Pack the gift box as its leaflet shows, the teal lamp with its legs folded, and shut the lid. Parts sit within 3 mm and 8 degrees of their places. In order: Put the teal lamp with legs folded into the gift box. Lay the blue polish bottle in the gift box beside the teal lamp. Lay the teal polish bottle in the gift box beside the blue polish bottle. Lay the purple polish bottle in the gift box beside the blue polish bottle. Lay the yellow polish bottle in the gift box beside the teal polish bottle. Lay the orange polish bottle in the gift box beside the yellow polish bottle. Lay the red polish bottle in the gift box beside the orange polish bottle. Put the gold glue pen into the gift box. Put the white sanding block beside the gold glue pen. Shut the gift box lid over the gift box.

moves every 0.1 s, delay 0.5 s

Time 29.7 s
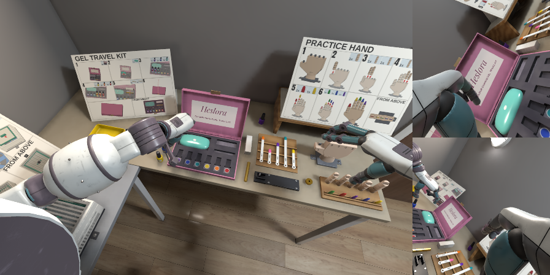C555 R600621320479591537455458579119t521486652i530630654m506630655e646607173 L477655363484591538432518429053t522493653i522394654m508445593e370619269 E513554

L479506486514520510500t500491500i500504500
L481510488513520510500t500501500
L484514490513520510500t500498499i501507499m500500498
L488517493511517509500t500499500i500501500m500500499
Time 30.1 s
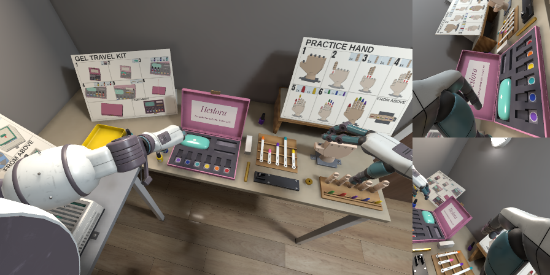C555 R600621320479591537455458579119t521486652i530630654m506630655e646607173 L468655357485578561411517457033t522480653i522408655m508446593e354602262 E513554

L492516496508512507500t500499500m500500501
L497510499505507503500t500495500i500503500m500500499
Lt499500500i500500501m500500501
L500500500500500500500t500499500i500501500
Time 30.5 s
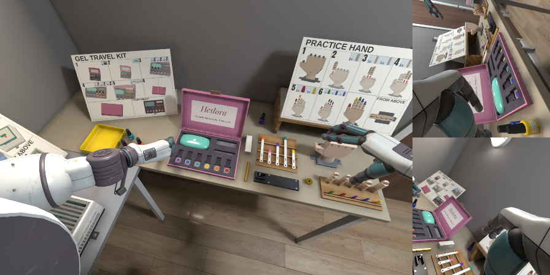C555 R600621320479591537455458579119t521486652i530630654m506630655e646607173 L460658352496562578401508488024t522473653i522413655m509446593e344586256 E513554

Lt500494499i500505499m500500499
L500501501t500499500i499500500m500500501
L499507505i500499500
L499513508m500500501
